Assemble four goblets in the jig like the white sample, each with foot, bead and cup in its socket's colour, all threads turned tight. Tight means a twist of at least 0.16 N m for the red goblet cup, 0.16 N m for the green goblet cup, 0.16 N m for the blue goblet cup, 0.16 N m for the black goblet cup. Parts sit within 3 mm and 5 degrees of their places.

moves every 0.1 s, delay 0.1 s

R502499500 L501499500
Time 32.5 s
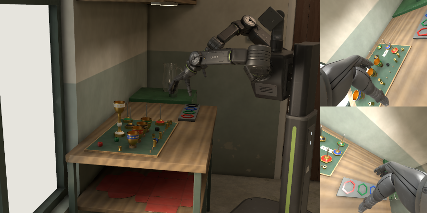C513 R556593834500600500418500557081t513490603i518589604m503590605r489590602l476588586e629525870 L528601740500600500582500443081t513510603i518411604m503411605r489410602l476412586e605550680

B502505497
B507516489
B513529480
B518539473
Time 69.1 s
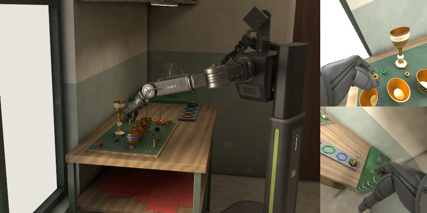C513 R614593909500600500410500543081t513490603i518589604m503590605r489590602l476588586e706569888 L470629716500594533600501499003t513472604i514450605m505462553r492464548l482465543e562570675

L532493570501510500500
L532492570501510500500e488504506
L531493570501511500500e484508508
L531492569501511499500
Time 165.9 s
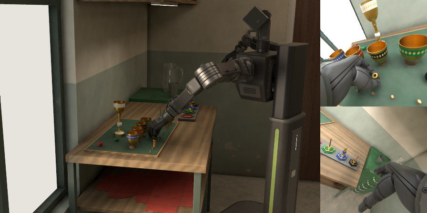C513 R614593909500600500410500543081t513490603i518589604m503590605r489590602l476588586e706569888 L496654738488594532594500535004t513471605i513445605m505464562r492466556l482467550e554570679

Lt500495498i500506499m500500499r500500499l500500499
Lt500492496i501511497m500500497r500500497l501500498
Lt501490497i502511497
Lm500500497l501500498
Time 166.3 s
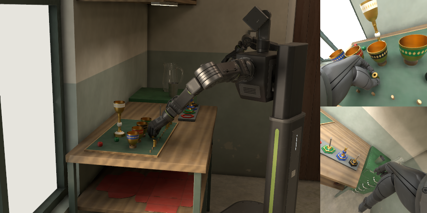C513 R614593909500600500410500543081t513490603i518589604m503590605r489590602l476588586e706569888 L496654738488594532594500535002t513469604i513445605m505464562r492466555l482467550e553570679

Lt502490497m500500497r500500498l500500498
Li501510497r500500498
Lm500500497r500500498l500500498
hold
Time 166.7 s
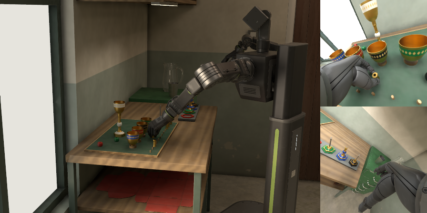C513 R614593909500600500410500543081t513490603i518589604m503590605r489590602l476588586e706569888 L496654738488594532594500535001t512469604i514447605m505463557r492466552l482467547e554570679

Lm500500498r500500498l501499498
hold
L501494500m500499498r500500498l500499498
L501486500
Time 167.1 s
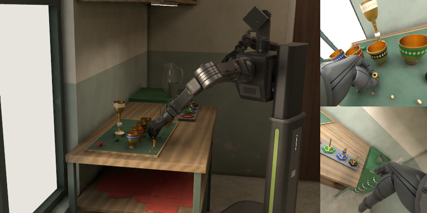C513 R614593909500600500410500543081t513490603i518589604m503590605r489590602l476588586e706569888 L496654738488594532594500535001t512469604i513447605m506463555r492466549l483466544e553570679

L501473502
L501460505r500499499l500499499
L502453514501502500500
L503453524501504500500
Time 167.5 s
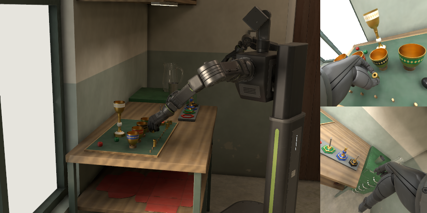C513 R614593909500600500410500543081t513490603i518589604m503590605r489590602l476588586e706569888 L496646739488594532593500536002t513469604i513447605m506462553r492466548l482465543e556567678

L504460537500509500500
L506469550500515500500r499499499
L508476560500520500500
L510480566500523500500
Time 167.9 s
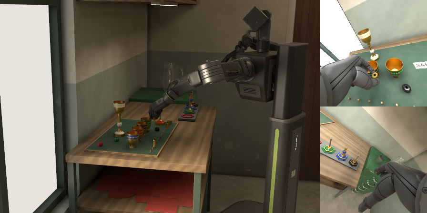C513 R614593909500600500410500543081t513490603i518589604m503590605r489590602l476588586e706569888 L497633751491594533597500526002t513469604i513447605m506462553r492465547l482465543e556566678

L512481568501524500500
L514482569501524500500
L516482568501524500500
L518482568500524500500
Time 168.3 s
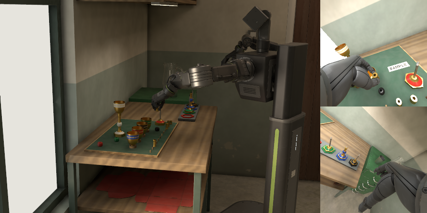C513 R614593909500600500410500543081t513490603i518589604m503590605r489590602l476588586e706569888 L501628773500594534600500500002t513469604i513447605m506462553r491465547l482465543e546571685

L520483568500524500500
L521484568501525500500e465514542
L523488567501525500500e467513546
L525491567501525500500
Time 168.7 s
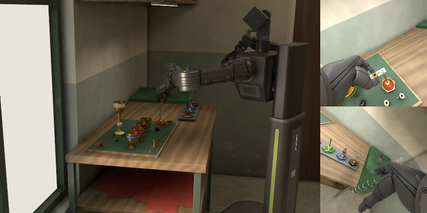C513 R614593909500600500410500543081t513490603i518589604m503590605r489590602l476588586e706569888 L507623795509594533596500474002t513469604i513447605m506462553r491465547l482465543e535578696

L528496566501525500500
L530498566501524500500
L532499565501524500500
L533499565501524501500
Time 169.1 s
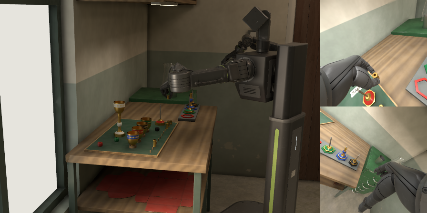C513 R614593909500600500410500543081t513490603i518589604m503590605r489590602l476588586e706569888 L515621813517594530587499451002t513469604i513447605m506462553r491465547l482465543e525582712

L535499564501525500500
L537500563501525500500
L538500561501524500500t503490497r500499500e493506562
L539500559501524500500e496502560
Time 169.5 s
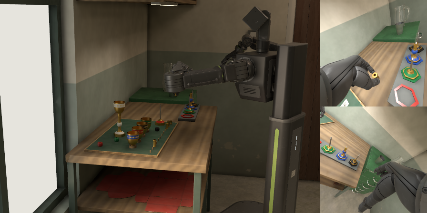C513 R614593909500600500410500543081t513490603i518589604m503590605r489590602l476588586e706569888 L527621836525594523569499427002t513469604i513447605m506462553r491464547l482465543e520586731

L538499554501521500500e500502558
L535500547501517500500e503503552
L530499538501511500500
L523500529
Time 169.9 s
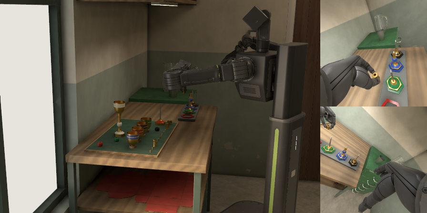C513 R614593909500600500410500543081t513490603i518589604m503590605r489590602l476588586e706569888 L539621853530594517551500414002t514469604i513447605m506462553r491464547l482465543e519586750

L516500519
L509500510500501500500
hold
hold
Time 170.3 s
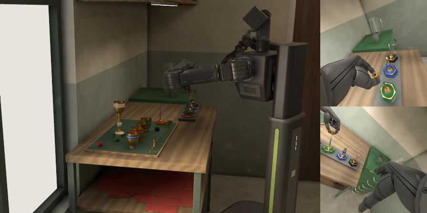C513 R614593909500600500410500543081t513490603i518589604m503590605r489590602l476588586e706569888 L545621860530594516547500412002t514469604i513447605m506462553r491464547l482465543e521587759

L500499499501500500500
hold
hold
hold
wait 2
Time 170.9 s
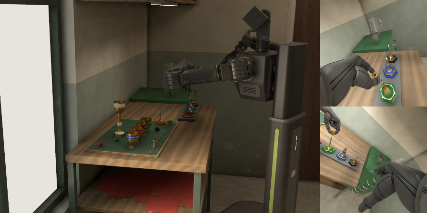C513 R614593909500600500410500543081t513490603i518589604m503590605r489590602l476588586e706569888 L545621860530594516547500412002t514469604i513447605m506462553r491464547l482465543e521587759

Lt500490497
hold
hold
L504502499
L507505500
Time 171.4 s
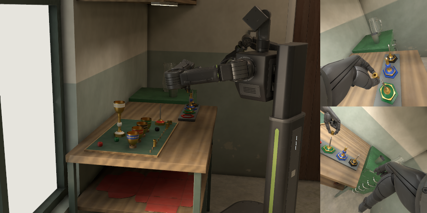C513 R614593909500600500410500543081t513490603i518589604m503590605r489590602l476588586e706569888 L545621860530594516547500412002t513469604i513447605m506462553r491464547l482465543e521587759

L508506500
L506506500
L504505499
L502505499
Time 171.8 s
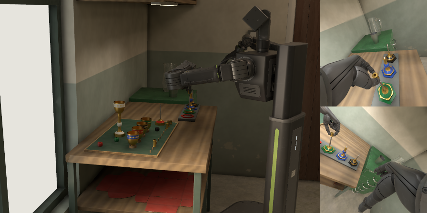C513 R614593909500600500410500543081t513490603i518589604m503590605r489590602l476588586e706569888 L547623860530594516547500412002t513469604i513447605m506462553r491464547l482465543e521588760

L501505499
L500505499
L500504499
hold
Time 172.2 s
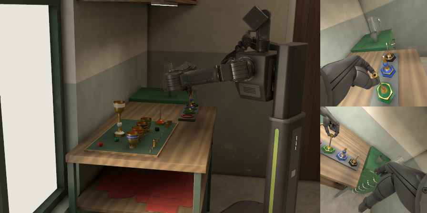C513 R614593909500600500410500543081t513490603i518589604m503590605r489590602l476588586e706569888 L547625861530594516547500412002t513469604i513447605m506462553r491464547l482465543e521590760

hold
hold
hold
hold
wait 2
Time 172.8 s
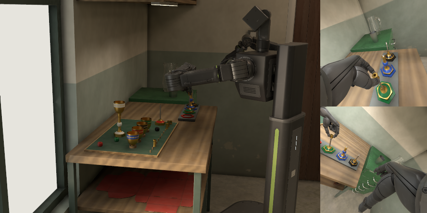C513 R614593909500600500410500543081t513490603i518589604m503590605r489590602l476588586e706569888 L547626861530594516547500412002t513469604i513447605m506462553r491464547l482465543e522590760

hold
L500499498
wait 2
L500507498t502490496
L500517498
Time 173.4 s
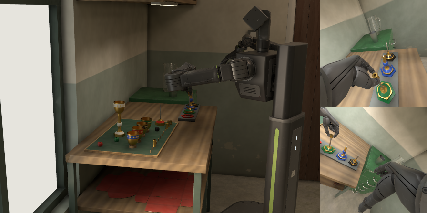C513 R614593909500600500410500543081t513490603i518589604m503590605r489590602l476588586e706569888 L547626860530594516547500412002t513469604i513447605m506462553r491464547l482465543e522590760

L500529498
L500537498
L500539498e505518500
L500538499e505517500
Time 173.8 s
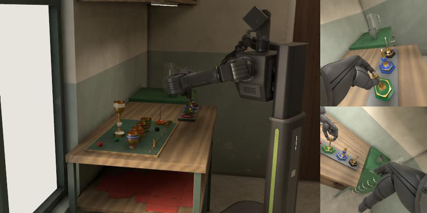C513 R614593909500600500410500543081t513490603i518589604m503590605r489590602l476588586e706569888 L547635860531594516547500412002t513469604i513447605m506462553r491464547l482465543e522594759

L500530499e504512501
L500523499t501493498i501508498
L500514499t500498499i500503499
Lt500501500i500499500
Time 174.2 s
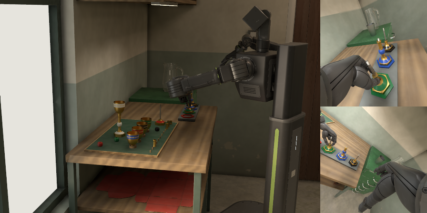C513 R614593909500600500410500543081t513490603i518589604m503590605r489590602l476588586e706569888 L547644860531594516547500412002t513469604i513447605m506462553r491464547l482465543e524598759

Lt500501500i500498500
Lt500501500i500498500
L500500498t500502500i500498500
Lt500503500i500497500
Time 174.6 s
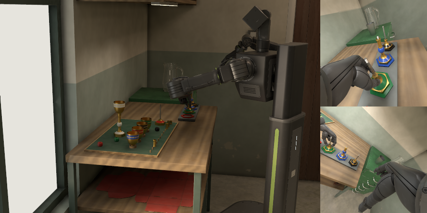C513 R614593909500600500410500543081t513490603i518589604m503590605r489590602l476588586e706569888 L547645860530594516547500412005t513471604i513445605m506462553r491464547l482465543e524599759

Lt500505500i500499500m500500501r500501501l500501501
Lt500506500m500501505r500500503
L498495498m500500505r500501504l500502504
L495487496t500503500m500500505r500503504l500501503
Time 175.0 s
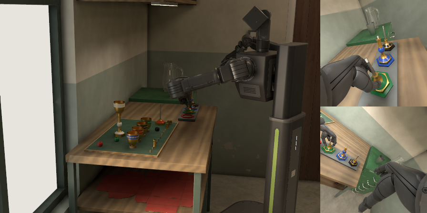C513 R614593909500600500410500543081t513490603i518589604m503590605r489590602l476588586e706569888 L547646860530594516547500412011t513477604i513443605m506463556r491464549l482466544e524599759

L490478491m500500502r500502503l501502503
L485471484m500500502r500501503l501500504
L478470473500498500500t500507500i500494500m500500502
L471474461500496501500r500500502
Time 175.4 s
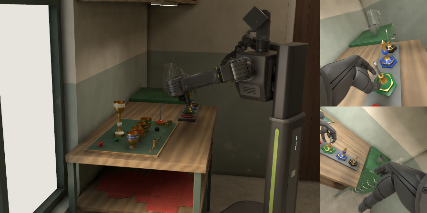C513 R614593909500600500410500543081t513490603i518589604m503590605r489590602l476588586e706569888 L544639857530594517547500412013t513479604i513443605m506463560r491467553l482467549e523596757

L466479450499494501500m500500502l500500501
L463482443499492500500r500500501e496482442
L462484439499491500500e500481438
L462484438499491500500e504479437
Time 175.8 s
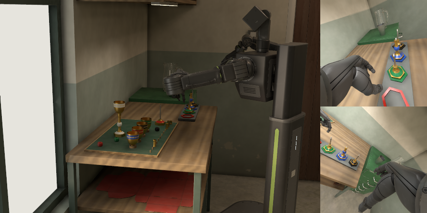C513 R614593909500600500410500543081t513490603i518589604m503590605r489590602l476588586e706569888 L533632843528594518553500415022t513485604i513437605m506463562r492467555l482467550e520591742

L461484438499491500500
L461484438499490500500
L461484437499490500500
L461484437499490501500
